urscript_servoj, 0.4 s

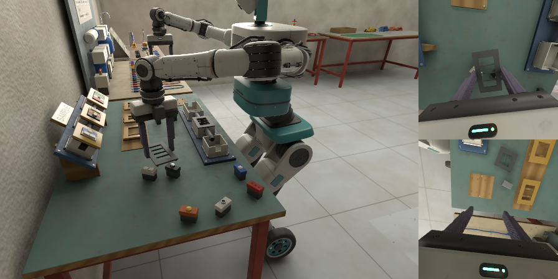R joints 101 72 -83 97 -84 107 -65, 428 -421 188, 0 0 -100, 100 3 0, 88. L joints 105 47 -110 88 -80 82 -35, 515 285 90, 0 1 -100, -96 -28 -1, 71. Torso joints 269. Base. Camera 531 987 508, -22 -85 -49, -97 25 -1
servoj([1.7595, 1.2556, -1.4446, 1.6957, -1.4723, 1.8673, -1.1432]) # right
rq_move(80) # right
servoj([1.8360, 0.8156, -1.9121, 1.5361, -1.3922, 1.4366, -0.6144]) # left
rq_move(114) # left
set_torso([0.269])
set_base([0.000, 0.000, 0.0000])

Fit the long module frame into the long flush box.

servoj([1.7575, 1.2567, -1.4446, 1.6971, -1.4731, 1.8644, -1.1433]) # right
servoj([1.8505, 0.6785, -1.8849, 1.7428, -1.3744, 1.4058, -0.3352]) # left
rq_move(134) # left
set_torso([0.270])
set_base([0.000, 0.000, 0.0002])
